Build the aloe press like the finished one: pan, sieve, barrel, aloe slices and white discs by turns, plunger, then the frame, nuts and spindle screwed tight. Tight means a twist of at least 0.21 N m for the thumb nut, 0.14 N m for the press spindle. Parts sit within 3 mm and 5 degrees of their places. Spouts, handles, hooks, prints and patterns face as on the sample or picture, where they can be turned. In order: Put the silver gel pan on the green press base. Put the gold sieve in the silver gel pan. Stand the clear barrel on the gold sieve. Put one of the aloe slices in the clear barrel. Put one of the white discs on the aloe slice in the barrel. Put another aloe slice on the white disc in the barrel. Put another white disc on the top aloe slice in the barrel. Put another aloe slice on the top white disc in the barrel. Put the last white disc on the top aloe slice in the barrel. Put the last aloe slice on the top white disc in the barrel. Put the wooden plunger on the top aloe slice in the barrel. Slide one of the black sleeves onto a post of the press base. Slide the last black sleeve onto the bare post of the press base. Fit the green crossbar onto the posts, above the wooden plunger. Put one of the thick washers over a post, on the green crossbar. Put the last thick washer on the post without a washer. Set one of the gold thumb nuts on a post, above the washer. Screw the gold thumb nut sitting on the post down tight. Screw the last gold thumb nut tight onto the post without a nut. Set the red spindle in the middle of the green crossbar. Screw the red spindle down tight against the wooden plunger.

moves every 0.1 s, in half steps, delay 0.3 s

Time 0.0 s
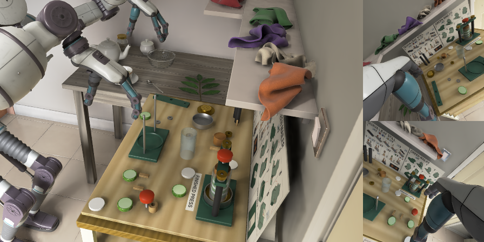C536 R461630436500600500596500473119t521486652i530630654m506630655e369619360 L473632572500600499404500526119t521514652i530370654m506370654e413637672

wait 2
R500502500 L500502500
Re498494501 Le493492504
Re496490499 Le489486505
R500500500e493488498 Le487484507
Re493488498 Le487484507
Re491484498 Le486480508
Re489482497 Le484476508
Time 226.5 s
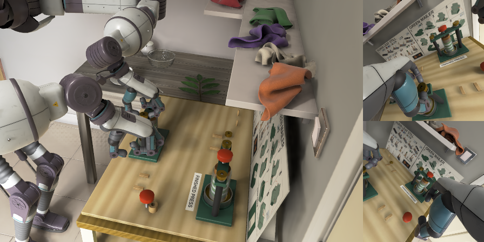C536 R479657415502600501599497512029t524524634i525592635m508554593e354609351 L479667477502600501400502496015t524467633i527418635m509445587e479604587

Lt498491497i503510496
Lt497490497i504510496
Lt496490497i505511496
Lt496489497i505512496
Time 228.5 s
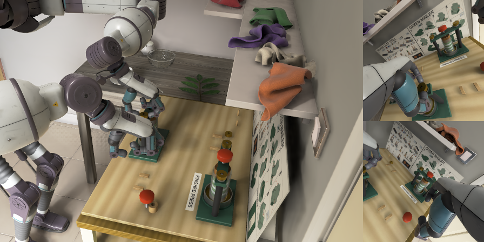C536 R479657415502600501599498512029t524524634i525592635m508554593e354609351 L479667477502600501400502496014t524466633i527419635m509445587e479604587

Lt497490497i504510496
Lt496490497i504511496
Lt496489497i505511496
Lt496488497i503512496
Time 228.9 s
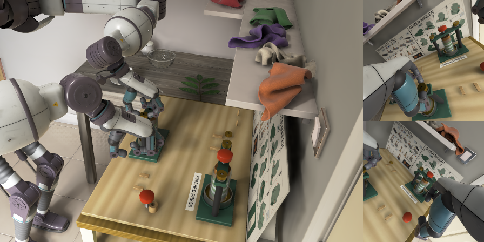C536 R479657415502600501599497512029t524524634i525592635m508554593e354609351 L479667477502600501400502496012t523465633i527420636m509445587e479604587

Lt497487497i502512496
Li501511496
Lt501488497i500511496
Lt498499500i503501500
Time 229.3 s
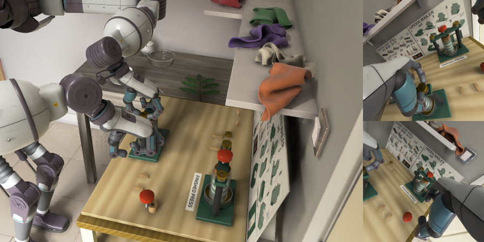C536 R479657415502600501599498512029t524524634i525592635m508554593e354609351 L479667477502600501400502496008t514462633i535423635m509445587e479604587

Lt496503500i503497500
hold
Lt502504500i497495500
Lt510505500i491494500
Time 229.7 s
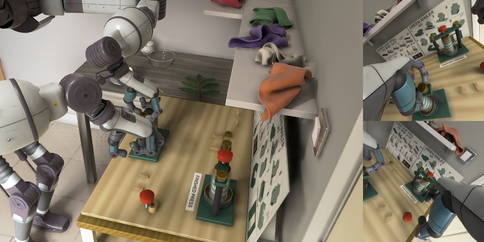C536 R479657415502600501599497512029t524524634i525592635m508554593e354609351 L479667477502600501400502496003t510459633i541427635m509445587e479604587

Lt515505500i487494500
Lt513503499i489497499
Lt507499499i493502499
Lt503494498i498508498
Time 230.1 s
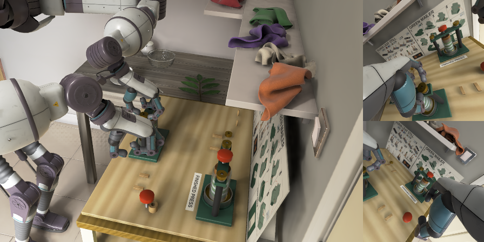C536 R479657415502600501599498512029t524524634i525592635m508554593e354609351 L480667477502600501400502496013t515465633i535419635m509445587e479604587

Lt501490498i500511498
Lt499491498i502511497
Lt498491498
Lt497491497i503510496
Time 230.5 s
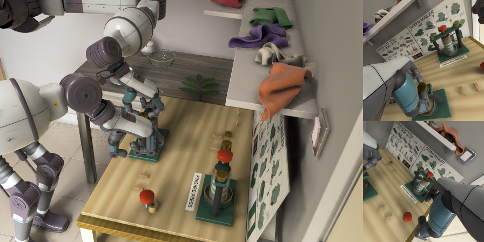C536 R479657415502600501599498512029t524524634i525592635m508554593e354609351 L480667477502600501400502496013t525465633i526420635m509445587e479604587

Lt497490497i504510496
Lt497490497i505511496
Lt497489497i504511496
Lt498488497i503511496
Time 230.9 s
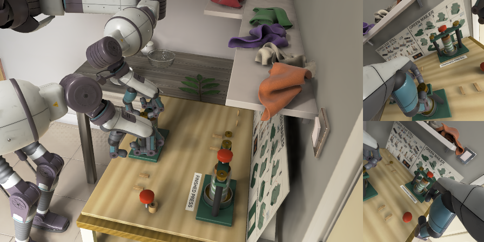C536 R479657415502600501599498512029t524524634i525592635m508554593e354609351 L480667477502600501400502496011t521464633i528421635m509445587e479604587

Lt498488497i501511496
Lt500488497
Lt497498500i502502500
Lt496502500i503499500
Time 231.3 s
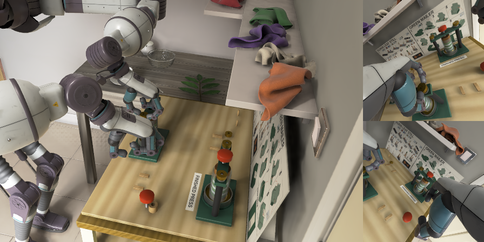C536 R479657415502600501599498512029t524524634i525592635m508554593e354609351 L479667477502600501400502496006t514461633i537424635m509445587e479604587

Lt496503500i503497500
Lt500504500i500496500
Lt507505500i494494500
Lt514505500i489494500
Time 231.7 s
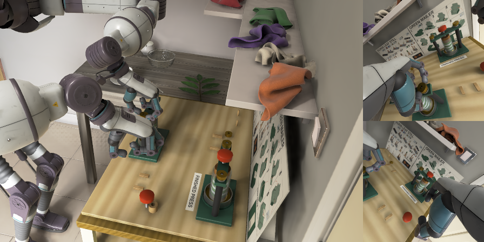C536 R479657415502600501599497512029t524524634i525592635m508554593e354609351 L479667477502600501400502496005t508460633i541425635m509445587e479604587

Lt514504500i487496500
Lt509501499i491500499
Lt504496499i496506499
Lt502491498i500510497
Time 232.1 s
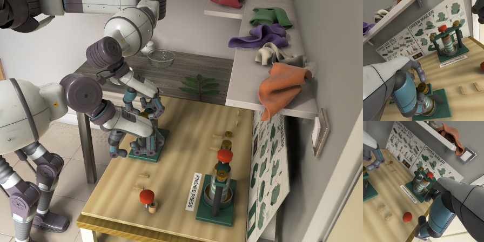C536 R479657415502600501599498512029t524524634i525592635m508554593e354609351 L479667477502600501400502496015t518466633i533418635m509445587e479604587

Lt501490498i501511497
Lt499491498i502510497
Lt498491498i503509497
L500502500t497491497i504510496
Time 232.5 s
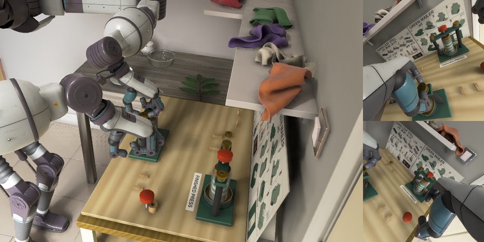C536 R479657415502600501599498512029t524524634i525592635m508554593e354609351 L480667477502600501400502496012t524465633i526421635m509445587e479604587

Lt497490497i505510496
Lt497490497i504511496
Lt497489497i503511496
Lt498488497i502511496
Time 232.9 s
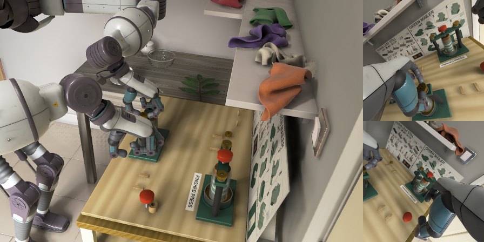C536 R479657415502600501599497512029t524524634i525592635m508554593e354609351 L480667477502600501400502496010t520463633i529422635m509445587e479604587

Lt499488497i501511496
hold
Lt497500500i503500500
Lt496503500i503497500
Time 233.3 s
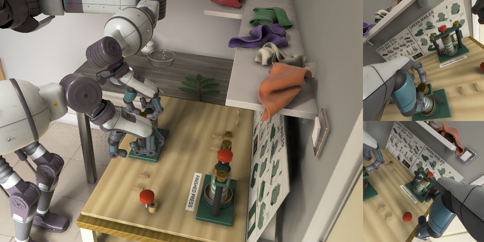C536 R479657415502600501599498512029t524524634i525592635m508554593e354609351 L479667477502600501400502496006t513461633i538425635m509445587e479604587

Lt498504500i502496500
Lt504505500i497494500
Lt511505500i490494500
Lt514504500i487495500
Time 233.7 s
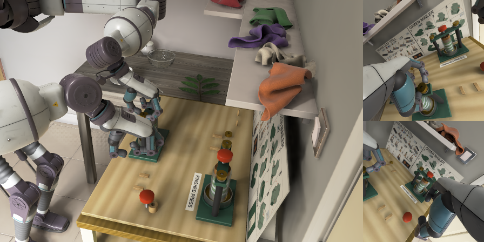C536 R479657415502600501599498512029t524524634i525592635m508554593e354609351 L479667477502600501400502496006t508461633i542425635m509445587e479604587

Lt511502500i489498500
Lt506498499i494503499
Lt503493498i499508498
Lt502490498i501511497
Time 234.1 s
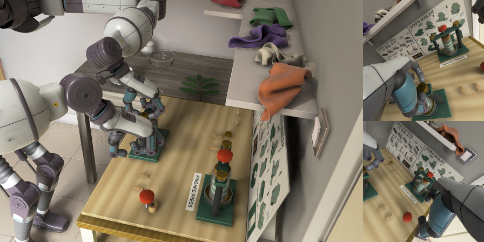C536 R479657415502600501599497512029t524524634i525592635m508554593e354609351 L480667477502600501400502496015t521467633i530418635m509445587e479604587

Lt499491498
Lt498491498i502509497
Lt497491498i503509497
Lt497491497i505510496
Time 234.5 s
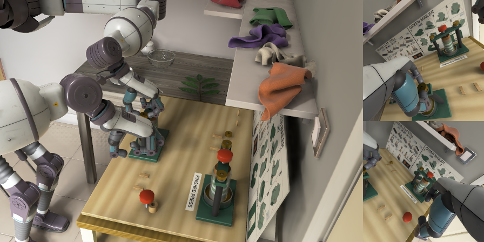C536 R479657415502600501599498512029t524524634i525592635m508554593e354609351 L480667477502600501400502496011t525464633i526421635m509445587e479604587

Lt497490497i505510496
Lt496489497i504511496
Lt497488497i502511496
Lt498488497i501511496
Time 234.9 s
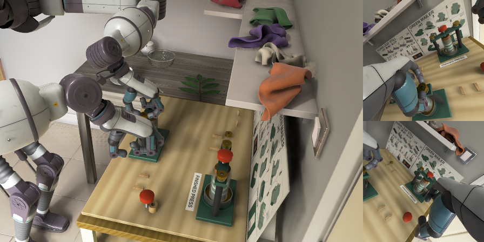C536 R479657415502600501599497512029t524524634i525592635m508554593e354609351 L480667477502600501400502496010t520463633i531422635m509445587e479604587

Lt500488497i499511496
Lt497498500i502502500
Lt496502500i503498500
Lt497503500i503497500
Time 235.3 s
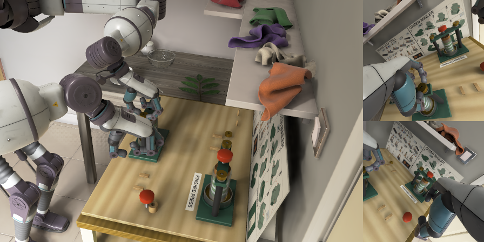C536 R479657415502600501599497512029t524524634i525592635m508554593e354609351 L479667477502600501400502496005t512460633i538426635m509445587e479604587

Lt501504500i499495500
Lt508505500i493494500
Lt514505500i488494500
Lt514504500i488496500
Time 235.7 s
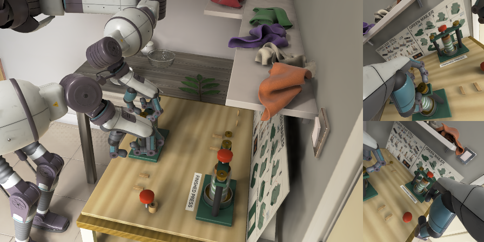C536 R479657415502600501599498512029t524524634i525592635m508554593e354609351 L480667477502600501400502496007t508462633i542424635m509445587e479604587

Lt508500499i492501499
Lt504495498i497507498
Lt501490497i500511497
Lt499491498i501510497
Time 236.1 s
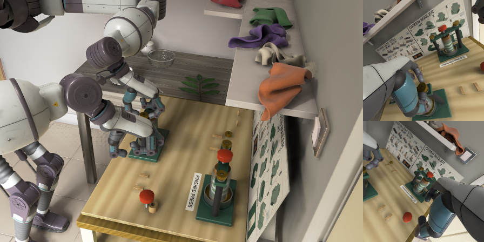C536 R479657415502600501599497512029t524524634i525592635m508554593e354609351 L480667477502600501400502496016t523467633i528417635m509445587e479604587

Li502509497
Lt498491498i503509497
Lt497491497i504509496
Lt496490497i505510496
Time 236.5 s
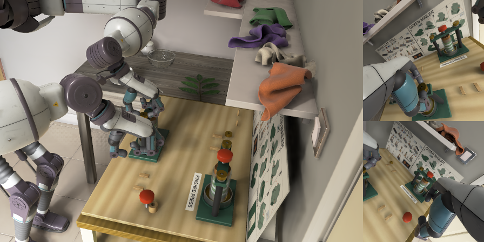C536 R479657415502600501599498512029t524524634i525592635m508554593e354609351 L480667477502600501400502496011t524464633i526421635m509445587e479604587

Lt496489497i505511496
L500502500t496489497i503512496
Lt497488497i501512496
Lt499488497i500511496
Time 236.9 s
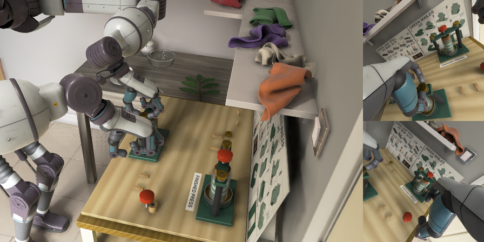C536 R479657415502600501599497512029t524524634i525592635m508554593e354609351 L479667477502600501400502496010t519463633i532422635m509445587e479604587

Lt497497500i502503500
Lt497500500i503499500
Lt497502500i503497500
Lt499504500i501496500
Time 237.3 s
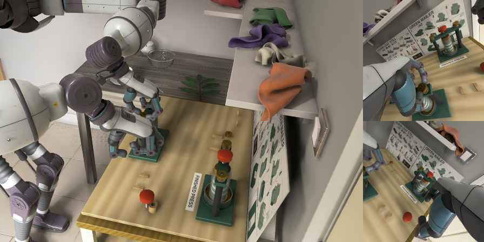C536 R479657415502600501599497512029t524524634i525592635m508554593e354609351 L479667477502600501400502496005t511460633i539426635m509445587e479604587

Lt505505500i495494500
Lt512505500i489494500
Lt515504500i487495500
Lt511501499i491499499
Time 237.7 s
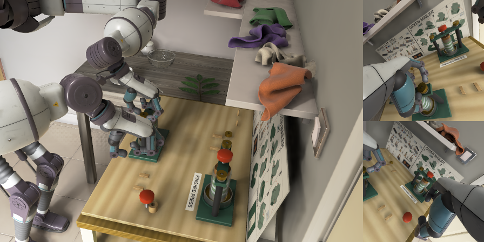C536 R479657415502600501599498512029t524524634i525592635m508554593e354609351 L480667477502600501400502496009t508463633i541423635m509445587e479604587

Lt505497499i495504499
Lt502492498i499509497
Lt501490498i501511497
Lt499491498
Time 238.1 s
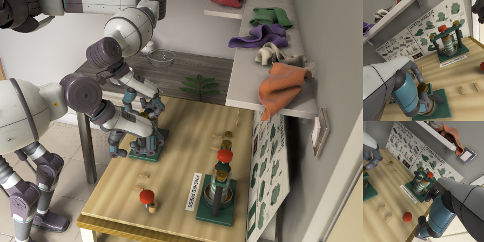C536 R479657415502600501599497512029t524524634i525592635m508554593e354609351 L479667477502600501400502496015t524466633i527418635m509445587e479604587

Lt498492498i503509497
Lt497491497
Lt496491497i504510496
Lt495490497i504511496
Lt495489497i504512496
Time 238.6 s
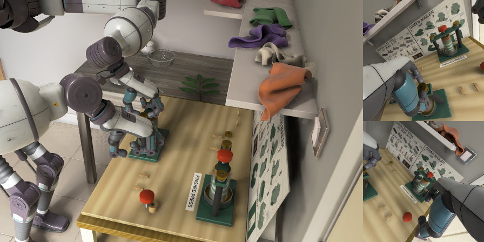C536 R479657415502600501599497512029t524524634i525592635m508554593e354609351 L480667477502600501400502496011t524464633i527421635m509445587e479604587

Lt497488497i503512496
Lt498488497i501512496
Lt500488497i499511496
Lt497499500i502501500
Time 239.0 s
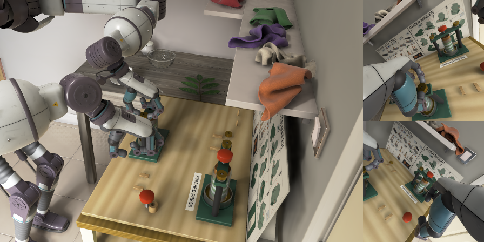C536 R479657415502600501599497512029t524524634i525592635m508554593e354609351 L479667477502600501400502496009t516463633i534422636m509445587e479604587

Lt496502500i503498500
Lt498503500i503497500
Lt503504500i498495500
Lt510505500i492494500
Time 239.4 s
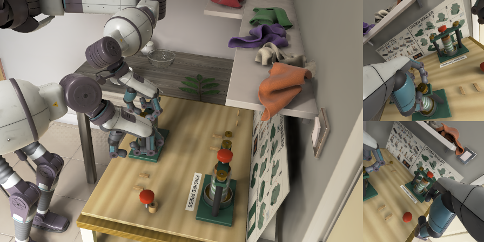C536 R479657415502600501599497512029t524524634i525592635m508554593e354609351 L479667477502600501400502496004t510460633i540426635m509445587e479604587

Lt514505500i487494500
Lt512503499i488497499
Lt507499499i493502499
Lt503494499i498508498
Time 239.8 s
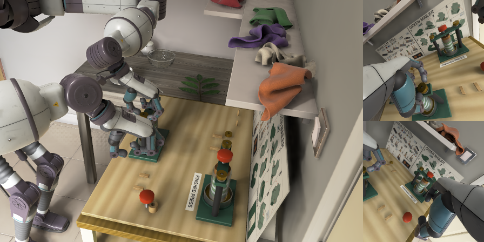C536 R479657415502600501599498512029t524524634i525592635m508554593e354609351 L480667477502600501400502496012t512464633i538421635m509445587e479604587

Lt502490498i501511497
Lt499491498i501510497
Li502509497
Lt497491497i503509496
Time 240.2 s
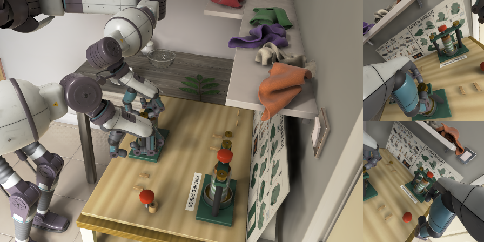C536 R479657415502600501599497512029t524524634i525592635m508554593e354609351 L480667477502600501400502496013t524465633i526420635m509445587e479604587

Lt497491497i505510496
Lt496490497i505511496
Lt496489497i504512496
Lt497488497i503512496
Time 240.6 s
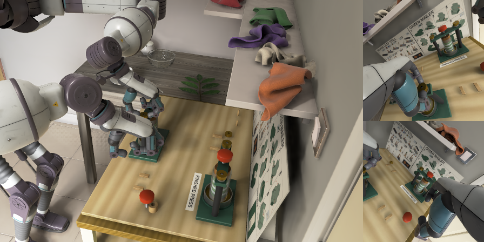C536 R479657415502600501599497512029t524524634i525592635m508554593e354609351 L480667477502600501400502496011t523464633i527421635m509445587e479604587

Lt498488497i501512496
Lt500488497
Lt497498500i502503499
Lt497501500i503500499
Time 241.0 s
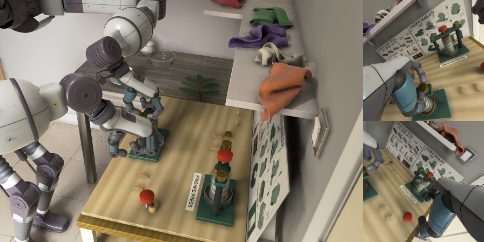C536 R479657415502600501599498512029t524524634i525592635m508554593e354609351 L480667477502600501400502496008t515462633i536423636m509445587e479604587

Lt497502500i503498500
Lt500504500i500496500
Lt507504500i494494500
Lt513505500i489494500
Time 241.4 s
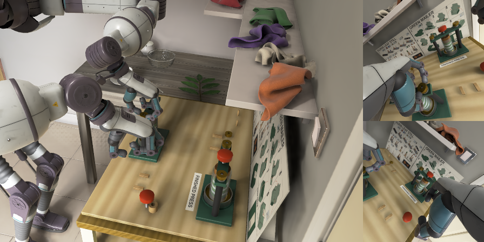C536 R479657415502600501599497512029t524524634i525592635m508554593e354609351 L479667477502600501400502496005t509461633i541426635m509445587e479604587

Lt514504500i487495500
Lt509501499i491500499
Lt504496499i496506499
Lt502491498i500510498
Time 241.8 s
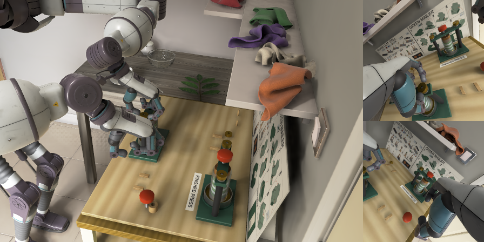C536 R479657415502600501599498512029t524524634i525592635m508554593e354609351 L480667477502600501400502496013t516465633i535419635m509445587e479604587

Lt501490498i501510498
Lt499491498i502510497
Lt498491497
Lt497491497i504510496
